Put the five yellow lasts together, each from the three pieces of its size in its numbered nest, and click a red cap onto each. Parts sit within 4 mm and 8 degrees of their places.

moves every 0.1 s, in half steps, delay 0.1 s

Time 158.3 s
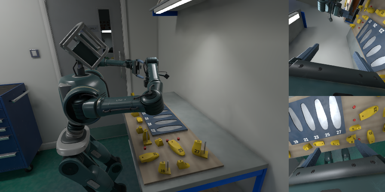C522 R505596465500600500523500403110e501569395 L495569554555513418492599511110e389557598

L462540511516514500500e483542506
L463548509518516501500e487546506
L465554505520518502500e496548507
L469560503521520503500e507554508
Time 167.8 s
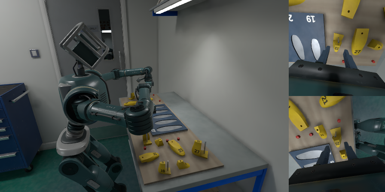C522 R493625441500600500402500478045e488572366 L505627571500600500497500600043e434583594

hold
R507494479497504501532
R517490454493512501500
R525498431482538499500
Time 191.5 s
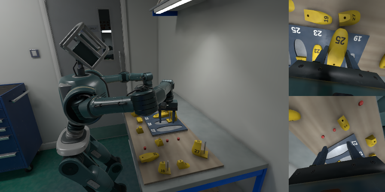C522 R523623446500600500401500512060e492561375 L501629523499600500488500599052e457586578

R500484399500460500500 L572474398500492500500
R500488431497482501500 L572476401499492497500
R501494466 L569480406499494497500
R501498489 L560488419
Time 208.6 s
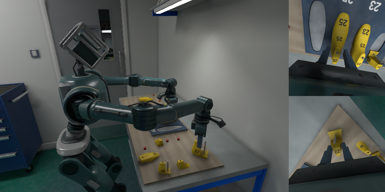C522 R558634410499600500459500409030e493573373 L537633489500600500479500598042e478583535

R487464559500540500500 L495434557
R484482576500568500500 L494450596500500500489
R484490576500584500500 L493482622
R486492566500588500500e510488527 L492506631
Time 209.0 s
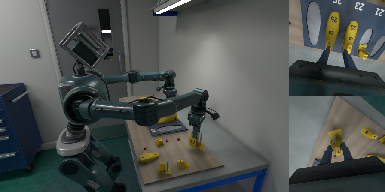C522 R556627421499600501436500423030e495570377 L536621500500600500479500598036e476578543

R487492559501588498500e510484527 L490520635500500500500
R488494558501590498500e511486529 L492520636
R488494558500590500500 L492522636
R488494558500590500500 L492520636500498500500
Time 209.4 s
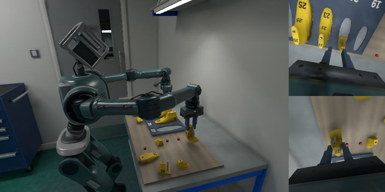C522 R553626432500600500405500469030e497567383 L535623525500600500479500598031e469580563

R487492559500590500500 L492520636
R487492559503590499500 L492520636
R488492558503588499500 L493520634
R488492558500588500500 L492522631
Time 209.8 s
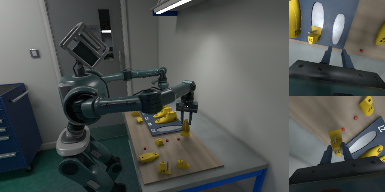C522 R550625446500600500409500542030e500566390 L533628557500600500479500598031e460582575

R487492559500590500500e508484546 L493530630
R484492565500588500500e506482550 L494542612
R482492577502576501500 L496550567
R482498580502560501500 L500550525
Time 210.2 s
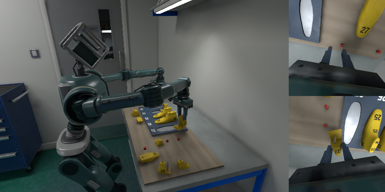C522 R547623459500600500452500588030e501563400 L531634584500600499478501598031e456583579

R489516551500532500500 L501532503
R496530519500510500500
R499522502
R500508500
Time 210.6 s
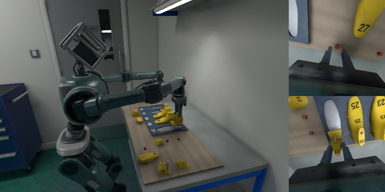C522 R545626470499600500478500598030e502564409 L531641587500600500479500598031e456586579

hold
hold
hold
R500510500 L500512500
R498522499501500503500 L500524500
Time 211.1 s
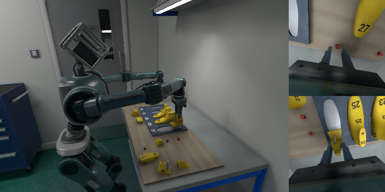C522 R545627470499600500478500598030e503565409 L531641587500600500479500598031e456586579

R498524499 L498530499
R500518500 L498526499
R500510500 L497522501
R500504500500500500513 L499520502501498498469
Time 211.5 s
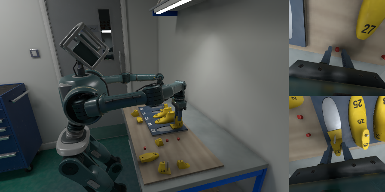C522 R545632470498600500478499598030e503567409 L531647587500600500479500598031e456588578

L500512500
L500504500500500500500
hold
hold
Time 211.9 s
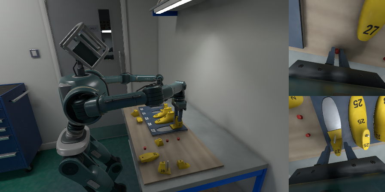C522 R545632470498600500478499598043e503567409 L530649587501600500478500598013e455590579

hold
R500494500 L501496498
R500468500 L500476491
R495442497 L501454478
R470438476 L501446438
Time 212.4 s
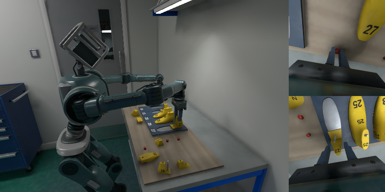C522 R545630470498600500478499598043e503566409 L531647586501600500478500598012e455589579

R441456450500502500487 L503452398
R418490426 L504456376
R403522415500504500500e468492385 L503454373
R396540411e460498388 L502456375
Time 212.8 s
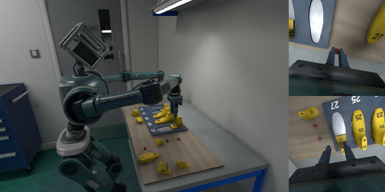C522 R534620461499600500479499598034e499560394 L531636568501600501478500598012e457585578

R395540410500504500500e452506390 L502456375
R395540410 L504456376
R395540410499504502500 L504454376
R395542410499504502500 L504454376
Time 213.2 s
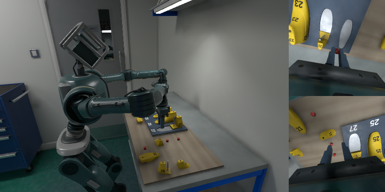C522 R515627444500600500481500598030e490561371 L532628545501600500478500598012e463582571

R402542414 L503460377
R427544438 L503482389
R458542465 L503510410
R483528486 L504530449
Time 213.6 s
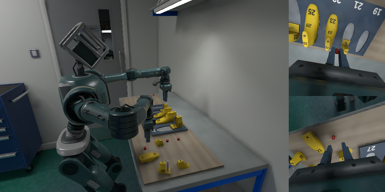C522 R494636426500600500483500599030e476568353 L533619518501600500478500598012e471578557

L501536482
L500524500
hold
R500500500 L500500500
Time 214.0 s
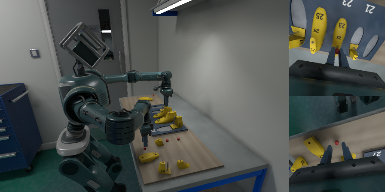C522 R491640423499600500483500599030e474570352 L533625509501600500478500598012e473581553

hold
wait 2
L499500502
hold
hold
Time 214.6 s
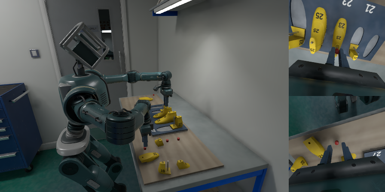C522 R491640423499600500483500599030e474570352 L533625509501600500478500598012e473581553

hold
R500508500 L500506500
R500516500 L500510500
R498518499 L502514501
R498518499 L502516501
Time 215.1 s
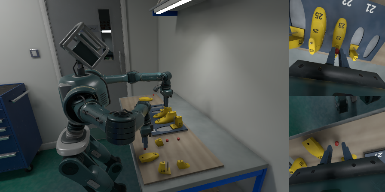C522 R491643423499600500483500599030e474571352 L533627509501600500478500598012e473582554

R500516500 L500522500
R500516500 L500526500
R500514500e504498505 L499520502
R500514500 L499518502
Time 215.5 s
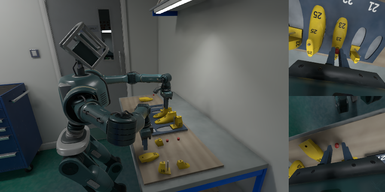C522 R490646423499600500483500599030e475572352 L533630509501600500478500598012e473583554

R503512499 L499510502
R500512500500502500469 L499504502501500503513
R502508501 L499502502
hold
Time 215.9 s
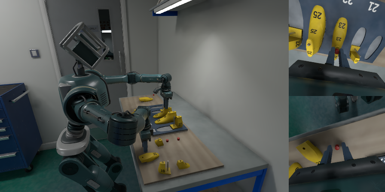C522 R491649423499600500484500599026e475572353 L533630509500600500478500598018e473583554

L500498500
hold
hold
R500496500 L500494500
R503476506 L498470503
